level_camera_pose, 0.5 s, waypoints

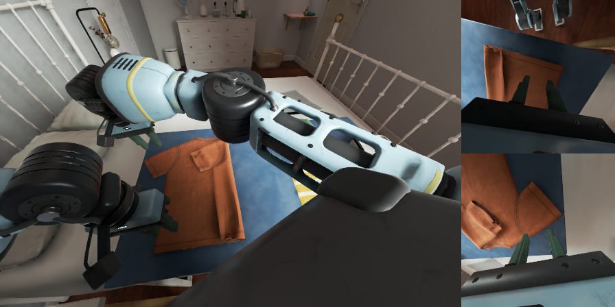R -259 358 356, 14 98 17, -98 16 -11, 36. L -145 356 98, 24 97 3, -96 24 -13, 34. Base. Head -31 49. Camera 1233, 0 75 66, 100 0 0
R435590339514598517402516489036 L464589274524597503404524487034 B500500500 E500500

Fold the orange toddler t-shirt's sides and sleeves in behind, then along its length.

R426599335496599515401498489036 L456598271500600500401500487034 E501500
